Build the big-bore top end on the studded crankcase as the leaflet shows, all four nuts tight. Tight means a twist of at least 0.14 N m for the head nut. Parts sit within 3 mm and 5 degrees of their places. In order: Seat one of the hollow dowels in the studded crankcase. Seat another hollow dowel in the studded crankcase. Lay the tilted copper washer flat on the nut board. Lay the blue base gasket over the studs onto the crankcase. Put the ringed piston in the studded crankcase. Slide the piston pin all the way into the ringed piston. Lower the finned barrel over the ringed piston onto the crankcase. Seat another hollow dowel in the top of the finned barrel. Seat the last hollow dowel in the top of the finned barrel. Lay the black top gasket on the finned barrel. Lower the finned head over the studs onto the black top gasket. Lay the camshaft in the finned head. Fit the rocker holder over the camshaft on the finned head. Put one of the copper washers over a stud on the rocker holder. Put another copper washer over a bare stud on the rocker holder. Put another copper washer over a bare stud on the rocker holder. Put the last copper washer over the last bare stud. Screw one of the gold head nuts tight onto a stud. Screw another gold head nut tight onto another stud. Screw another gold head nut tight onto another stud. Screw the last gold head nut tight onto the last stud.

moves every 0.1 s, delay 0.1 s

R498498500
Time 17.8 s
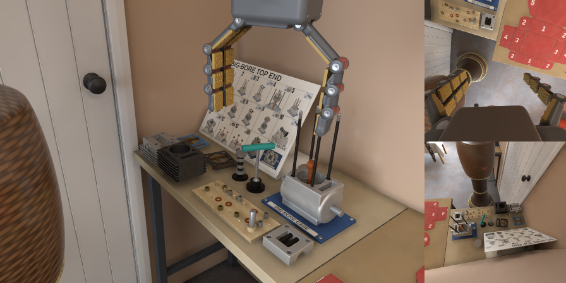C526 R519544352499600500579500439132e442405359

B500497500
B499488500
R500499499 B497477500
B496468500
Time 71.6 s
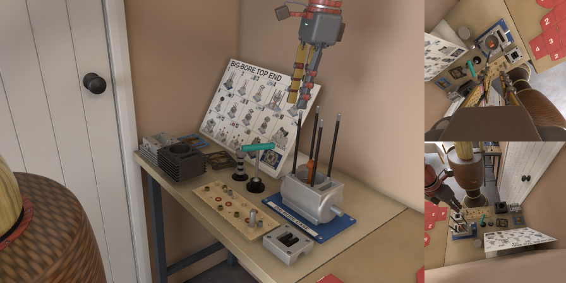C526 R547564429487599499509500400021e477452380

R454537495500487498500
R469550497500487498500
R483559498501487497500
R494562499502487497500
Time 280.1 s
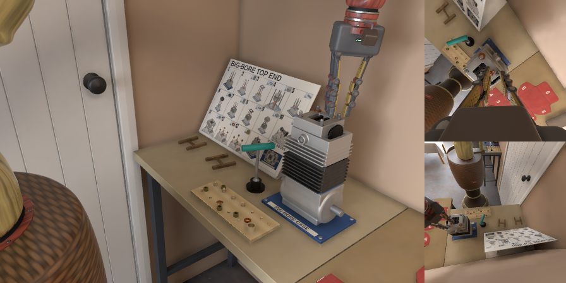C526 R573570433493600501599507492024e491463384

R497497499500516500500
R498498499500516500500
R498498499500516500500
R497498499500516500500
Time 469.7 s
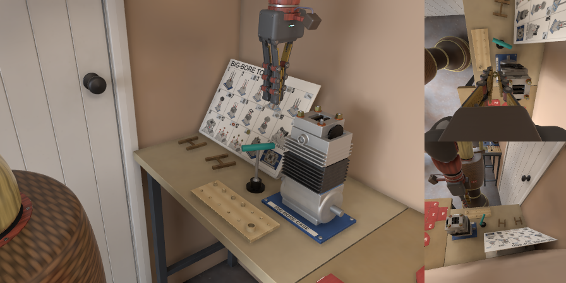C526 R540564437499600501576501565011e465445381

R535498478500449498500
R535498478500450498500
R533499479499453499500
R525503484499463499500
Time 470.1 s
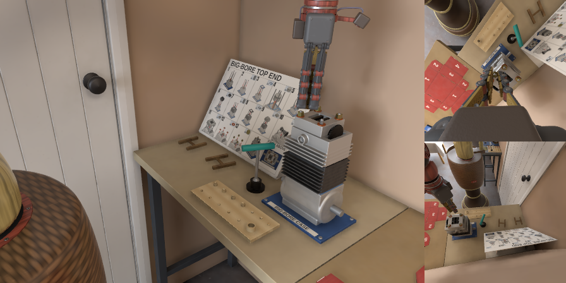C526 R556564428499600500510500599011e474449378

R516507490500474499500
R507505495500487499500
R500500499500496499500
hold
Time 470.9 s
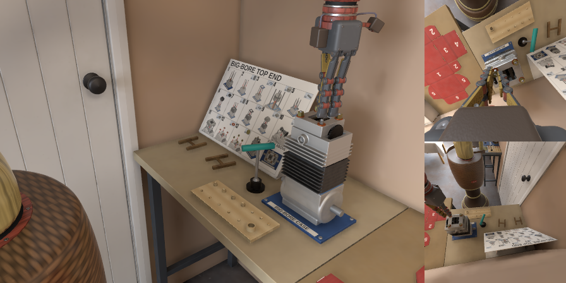C526 R563567424500600500478500598011e479452378

hold
hold
R498498500
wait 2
R498499500
R497501500
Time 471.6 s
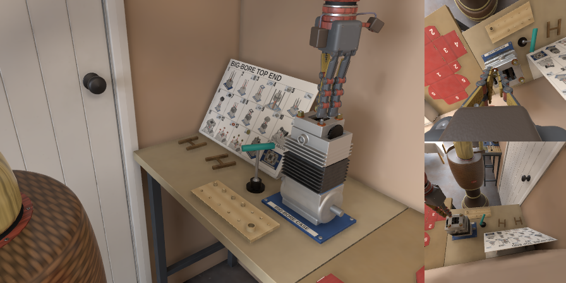C526 R562567424500600500478500598011e479452378

R497501500
R498501500
R498504500
R498508500
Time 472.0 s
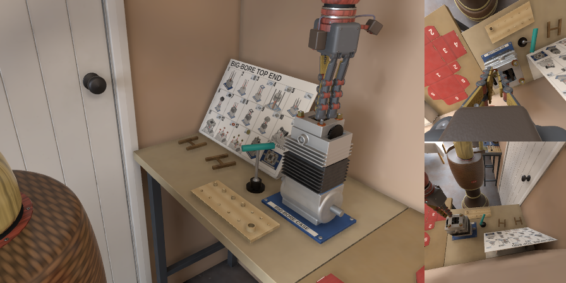C526 R562568424500600500478500598011e479453378

hold
hold
R499499500
hold
R499499500500504500500
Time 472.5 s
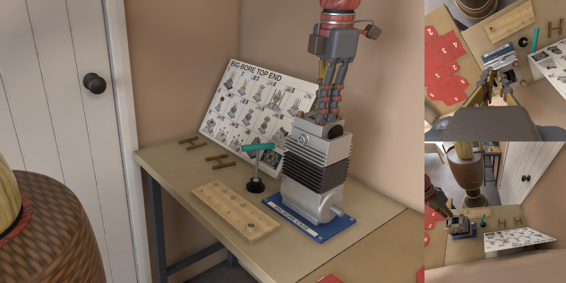C526 R562570424500600499478500598011e480453378

R498499500500524500500
R498499500501546500500
R498499500500556500500
R498499500500558500500
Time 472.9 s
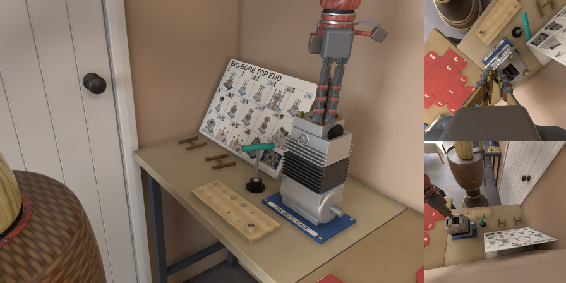C526 R562570424500600500535500594011e480453378

R498499500500558500500
R498499500500558500500
R498499500500558500500
R498499500500558500500
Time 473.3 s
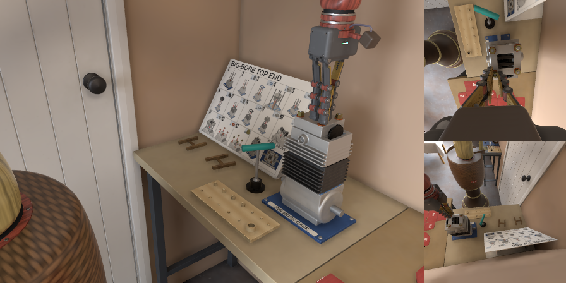C526 R562570424500600500590500544011e480453378

R498499500500558500500
R498499500500558500500
R498499500500558500500
R498499500500558500500
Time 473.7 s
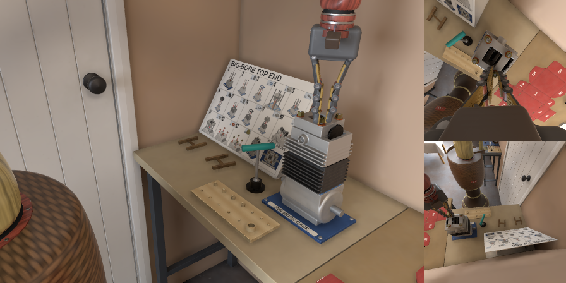C526 R562570424500600499591500459011e480453378

R498499500500558500500
R498499500500558500500
R498499500500558500500
R498499500500558500500
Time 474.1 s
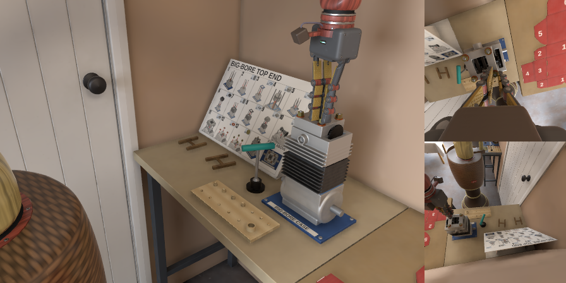C526 R562570424499600499516500401011e480453378

R498499500500558500500
R498499500500558500500
R498499500500558500500
R498499500500558500500
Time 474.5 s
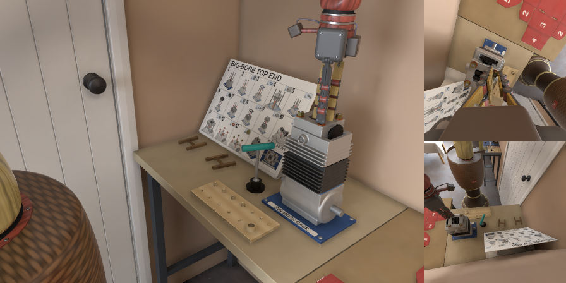C526 R562570424499600500434499425011e480453378

R498499500500558500500
R498499500500558500500
R498499500500558500500
R498499500500558500500
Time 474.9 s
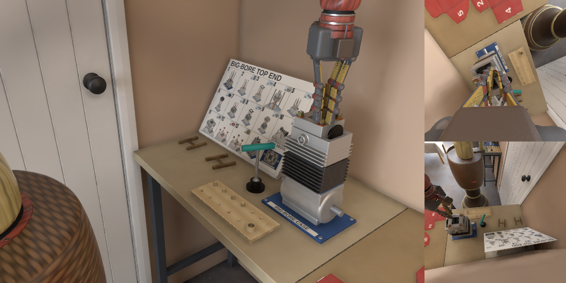C526 R562570424499600500400499503011e480453378

R498499500500558500500
R498499500499554500510
R498499500500534500507
hold
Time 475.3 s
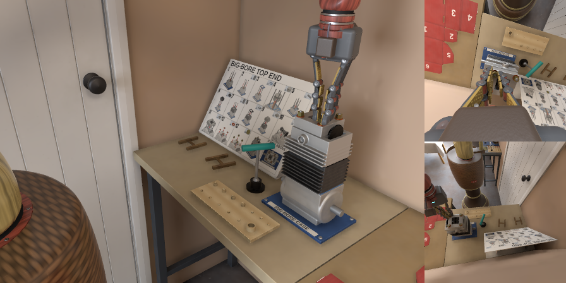C526 R562570424500600500425500566011e480453378

hold
hold
R499498500500500500500
R499497499500496500500
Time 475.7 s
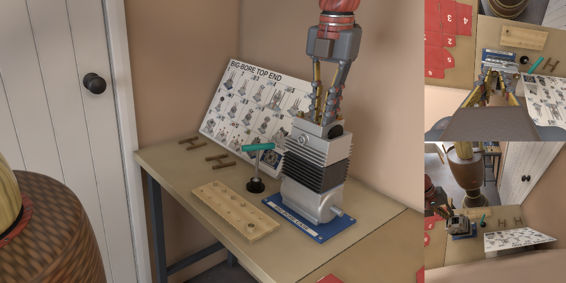C526 R562571424500600500428500569018e479453378

R499498499500476500500
R498498499500454500500
R498498500500444500500
R498498500500442500500
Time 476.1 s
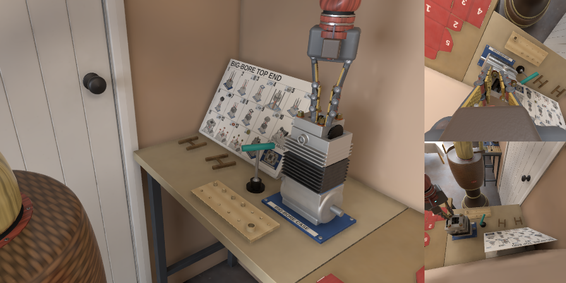C526 R562571424499600500404499530018e480453378

R499498500500442500500
R499498499500443500500
R499498499501443500500
R498499499501442500500
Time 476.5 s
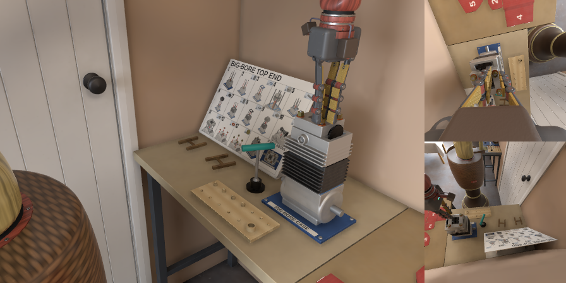C526 R562571424499600500422499437018e480453378

R498499500500442499500
R499498500500442499500
R499498500500442500500
R499498499500443500500
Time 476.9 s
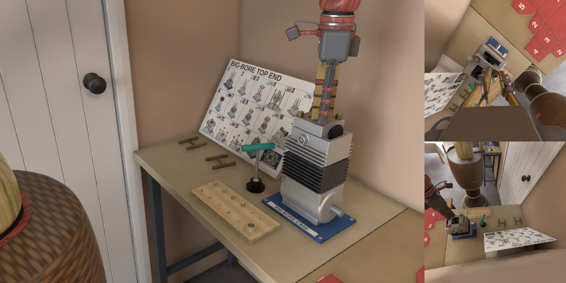C526 R562571424499600500499500400018e480453378

R498499499500443500500
R498498500500442500500
R498498500500442500500
R499498500500442500500
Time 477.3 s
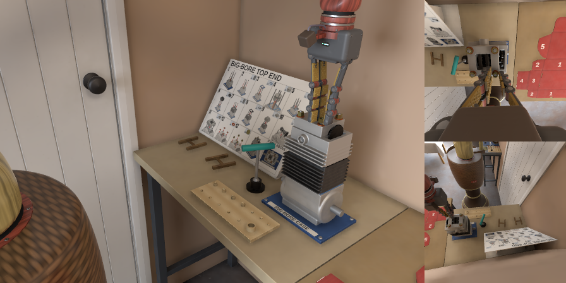C526 R562571424499600500568500427018e480453378

R499499500500442500500
R499499500500442499500
R498498500501443499500
R498498500500443500500
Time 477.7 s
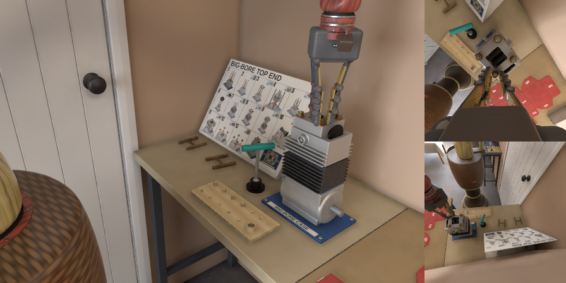C526 R562571424500600500599500516018e480453378

R498498500500442500500
R498499500500442500500
R498498500500442500500
R498498500500446500489
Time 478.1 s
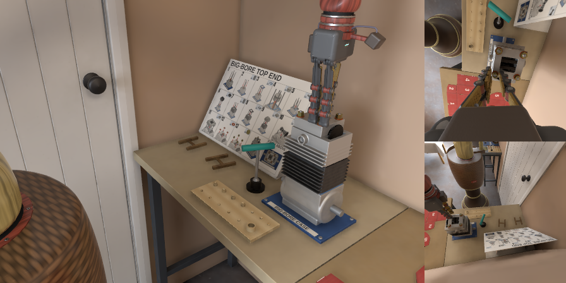C526 R562571424499600500560501580018e480453378

R499498500501467500500
R499498499501489500500
hold
R498498500500500499500
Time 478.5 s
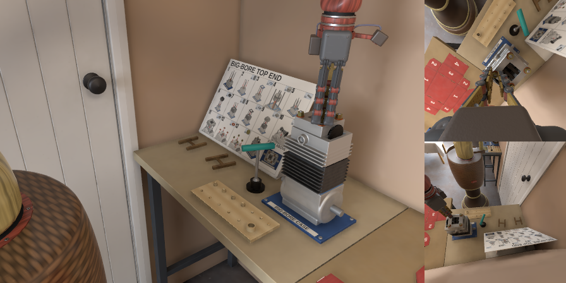C526 R562571424499600500524500597013e480454378

hold
hold
hold
R498498500500504500500
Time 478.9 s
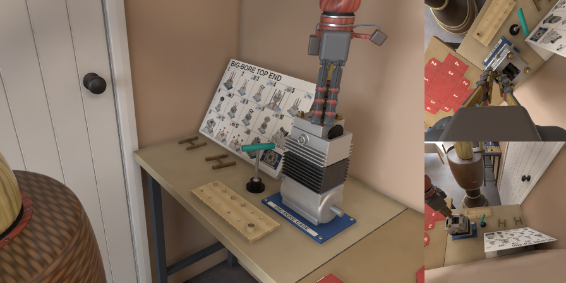C526 R562571424500600500524500597012e480453378

R498498500500524500500
R499498500500546500500
R499498500500556500500
R499498500500557501500
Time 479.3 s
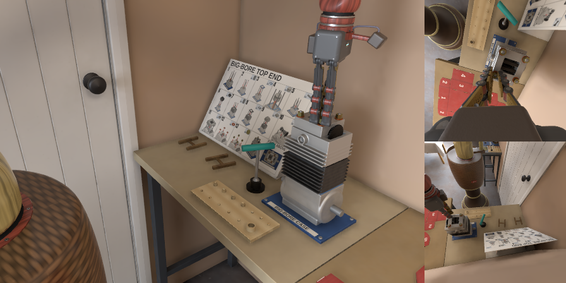C526 R562571424500600500565500576012e480453378

R499498500500557501500
R498498500500558500500
R498498500499558500500
R498498500500558500500
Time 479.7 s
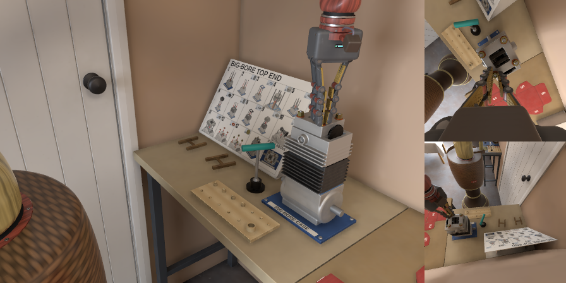C526 R562571424500600500600500499012e480453378

R498498499500557500500
R498498499500557500500
R498498499500558500500
R498498500500558500500
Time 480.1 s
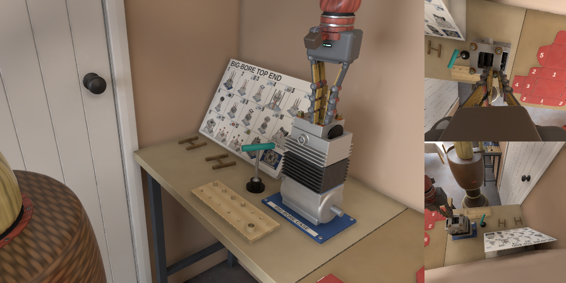C526 R562571424500600500564500423012e480453378

R498498500500558500500
R498498500500558500500
R498498500500558500500
R498498500500557500500
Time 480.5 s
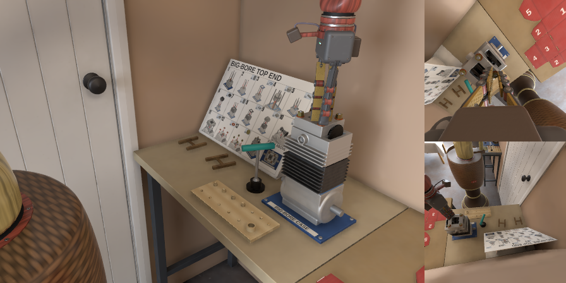C526 R562571424499600500482500402012e480453378

R498498500500557500500
R498498500500558500500
R498498500500558500500
R498498500500558500500
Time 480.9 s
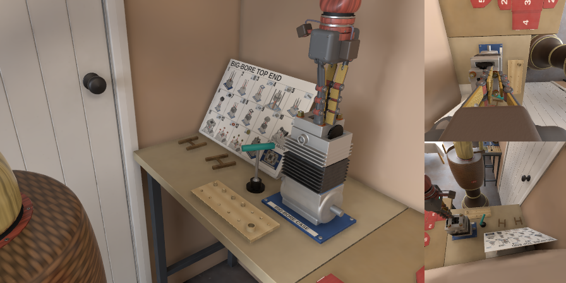C526 R562571424500600500408499460012e480453378

R498498500500558500500
R498498500500558500500
R498498500500557500500
R498498500500553500510
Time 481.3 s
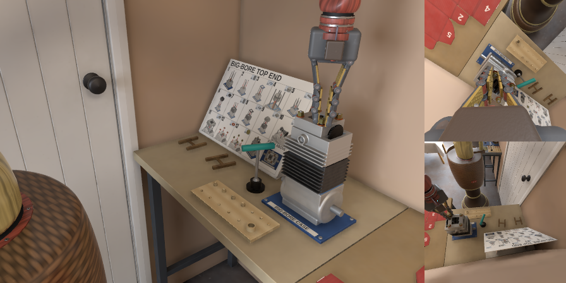C526 R562571424500600500406500535012e480453378

R498498500500534500506
hold
hold
hold
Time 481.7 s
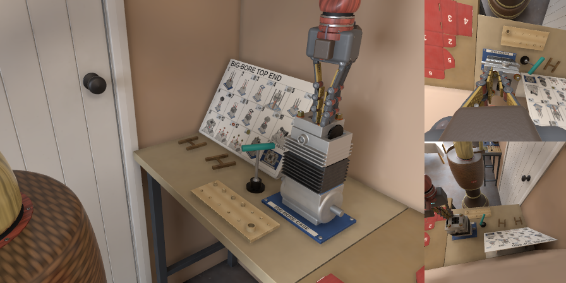C526 R562571424500600500428500569013e480453378

hold
hold
hold
R499498500500476500500
R498498500500452500500
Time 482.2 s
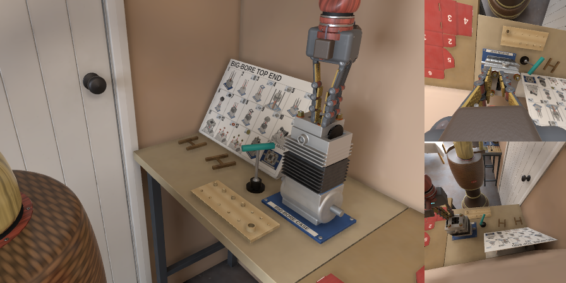C526 R562571424499600500428500569018e480453378

R498498500500443500500
R498498499500442500500
R499498499501442500500
R499498499501443500500
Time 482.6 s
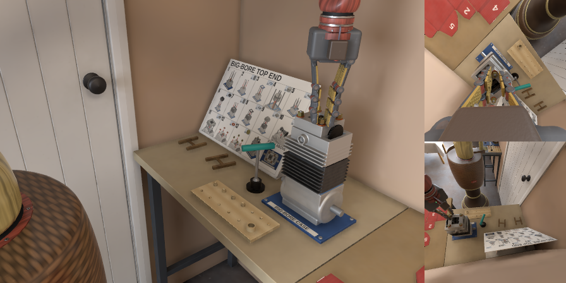C526 R562571424499600499400499497018e480453378

R498498499500443500500
R498498500500442500500
R499498500500442500500
R499498500500442500500
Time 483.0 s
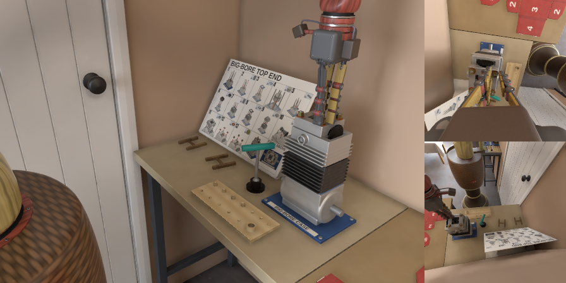C526 R562571424499600500438499422018e480453378

R499498499500442500500
R498498500500443499500
R498498500501443499500
R498498500500442500500
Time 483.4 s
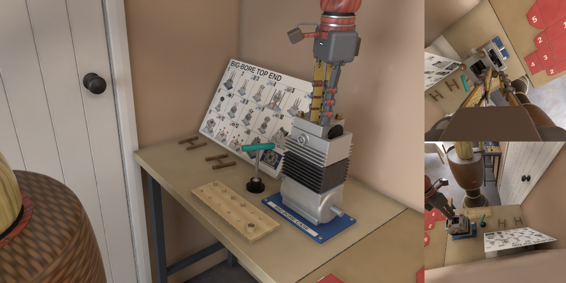C526 R562571424500600500520500402018e480453378

R499498499500442500500
R499499500500442500500
R499499500500442500500
R498498500500442500500
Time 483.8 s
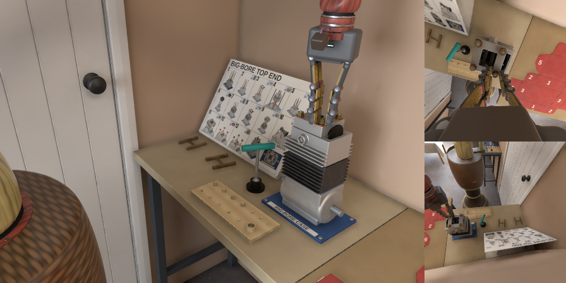C526 R562571424499600500588501452018e480453378

R498498500500443500500
R498498500500443500500
R499498500500442500500
R499498500501442499500
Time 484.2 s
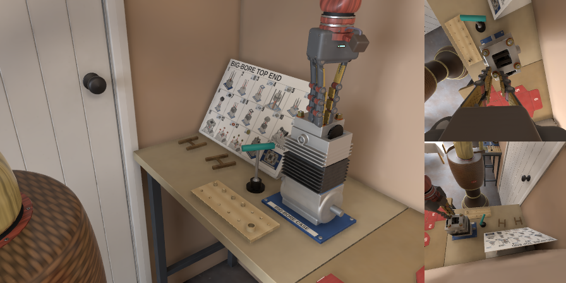C526 R562571424499600499593501536018e480454379

R498498500501442499500
R498497499500446500489
R498498499500467500500
R498499500500489500500
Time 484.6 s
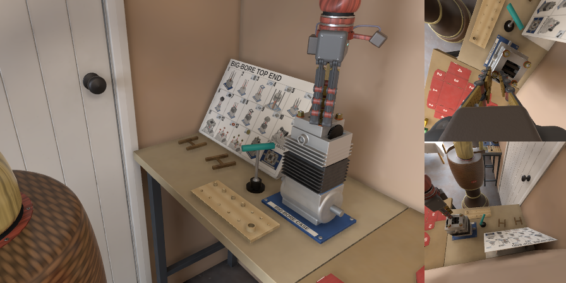C526 R562571424499600500533500594018e480453378

hold
R499498500500500500500
hold
hold
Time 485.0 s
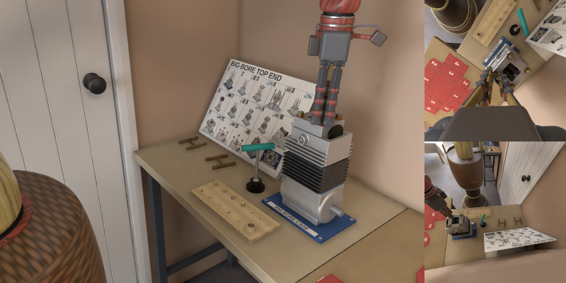C526 R562571424499600500524501597013e480454378

hold
R499498500500504499500
R499498500500524499500
R499498500500546500500
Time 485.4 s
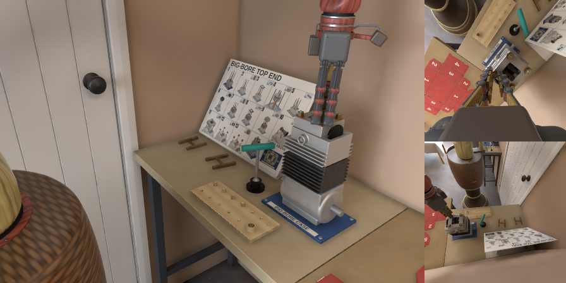C526 R562571424499600500526500597012e480454378

R499498500500556500500
R499498499500557500500
R499498499500557500500
R498498499500558500500
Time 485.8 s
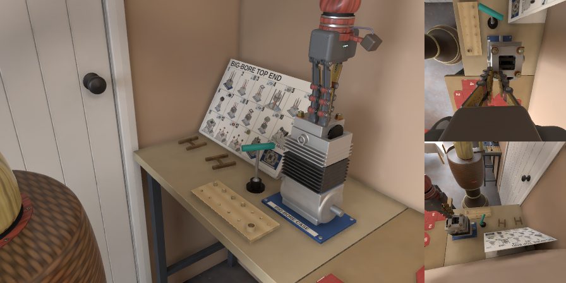C526 R562571424499600500586501551012e480454378

R498498499500558500500
R498498499500558500500
R498498499500558500500
R498498499500557501500
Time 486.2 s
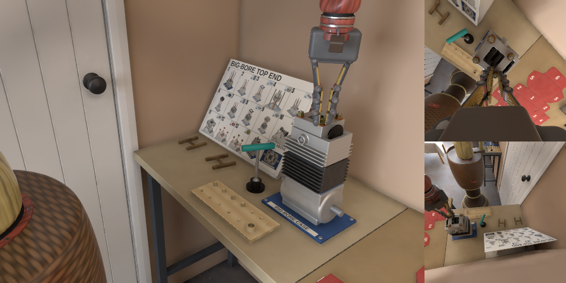C526 R562571424500600500590500457012e480453378

R498498499500557501500
R497498499500558500500
R497498499500558500500
R497498500500558501500
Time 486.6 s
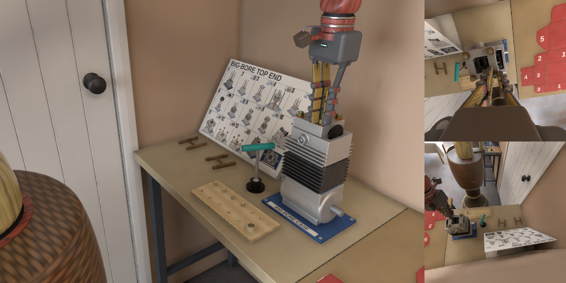C526 R562571424500600500536500407012e480453378

R497498500500558501500
R497498500500558500500
R497498500500557500500
R497498500500557500500
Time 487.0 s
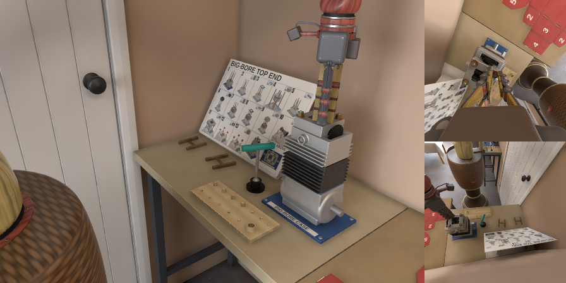C526 R562572424500600500451500413012e480453378

R497498500500558500500
R497497501500558501500
R498497501500558501500
R498498501500558500500
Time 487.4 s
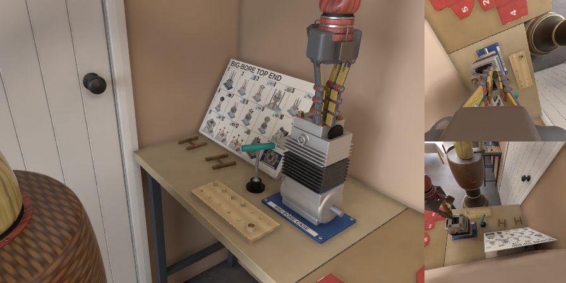C526 R562572424500600500402499481012e480453378

R498498501500557500500
R498498501500553500510
R498497501500534500506
hold
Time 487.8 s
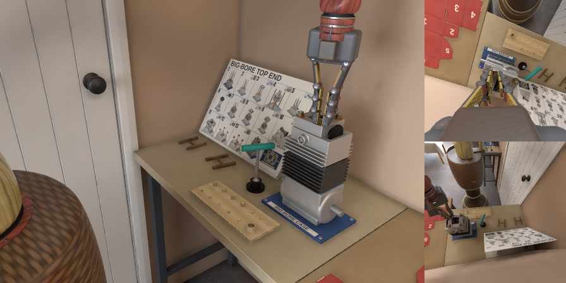C526 R562572424499600500421499561012e480454378

hold
R498498500
hold
R499499499500496500500
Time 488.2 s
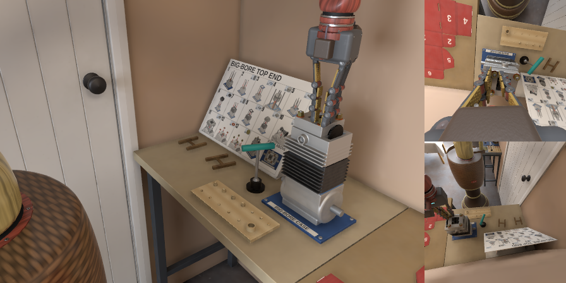C526 R562571424499600500428500569018e480453378

R499498499500476500500
R498498500500454499500
R498498500500444499500
R498498499500443500500
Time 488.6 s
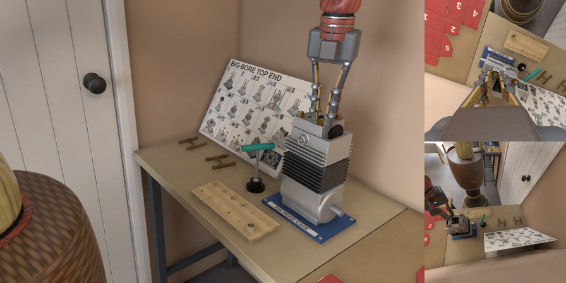C526 R562572424500600500404500529018e480453378

R499498499500443500500
R499498500500442500500
R498498500500442500500
R498498500500442500500
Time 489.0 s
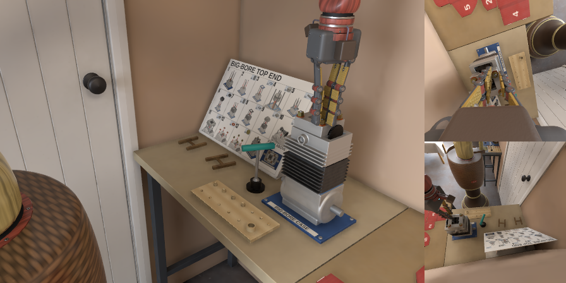C526 R562571424500600500411499455018e480453378

R499498499500442500500
R499498499500443500500
R499498499500443500500
R498498500500442500500
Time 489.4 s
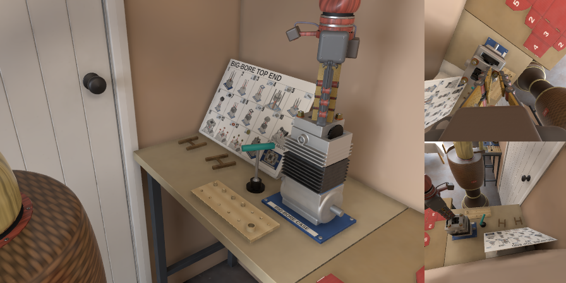C526 R562571424500600500487500401018e480453378

R498498500500442500500
R499498500500442500500
R499498500500442500500
R499498500500443500500
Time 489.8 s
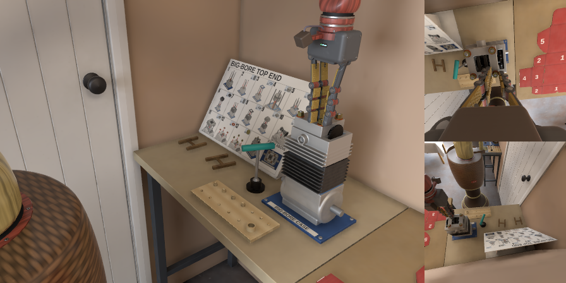C526 R562571424500600500560500420018e480453378

R498498500500443500500
R498498500500442500500
R498498500500442500500
R498498500500442500500
